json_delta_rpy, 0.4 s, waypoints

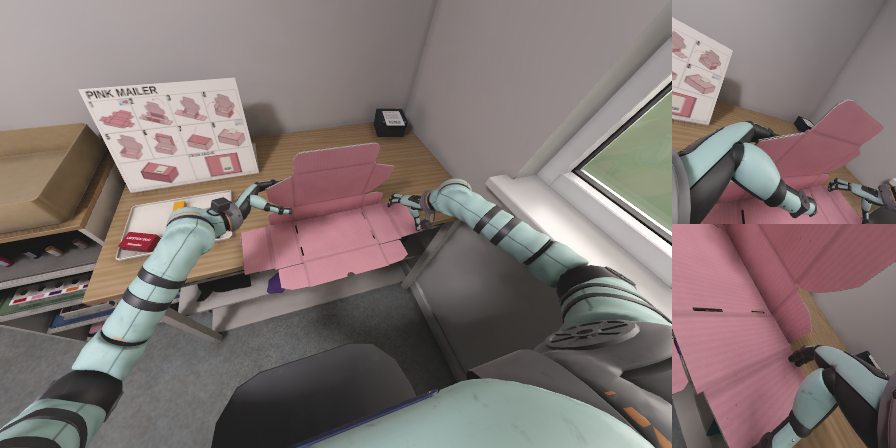R 494 -374 805, 3 -3 -100, 94 35 1, 81, tips 11 -22 97, 18 99 97, 4 102 96. L 501 -22 982, -9 -96 -28, -100 8 3, 71, tips 13 2 105, 18 -81 106, 3 -83 105. Base. Camera 125 -21 1369, 56 -19 -80, -28 -96 3

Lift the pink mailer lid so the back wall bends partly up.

{"right": {"position": {"x": -0.8, "y": -0.3, "z": -8.7}, "rotation": {"roll": 0.0, "pitch": 0.4, "yaw": -0.2}, "thumb": {"thumb_x": 2.2, "thumb_y": 7.5, "thumb_z": 3.2}, "index": {"index_x": -0.3, "index_y": -2.9, "index_z": 1.4}, "middle": {"middle_x": -0.5, "middle_y": -3.1, "middle_z": 1.4}}, "left": {"position": {"x": -80.3, "y": 0.7, "z": -36.7}, "rotation": {"roll": 9.8, "pitch": -6.0, "yaw": -3.8}, "grip": 0.87, "thumb": {"thumb_x": 0.2, "thumb_y": 0.0, "thumb_z": 0.5}, "index": {"index_x": 0.0, "index_y": -0.6, "index_z": 0.1}, "middle": {"middle_x": 0.0, "middle_y": 2.6, "middle_z": -0.1}}, "base": {"forward": 0.1, "left": 0.0, "turn_left": 0.0}}
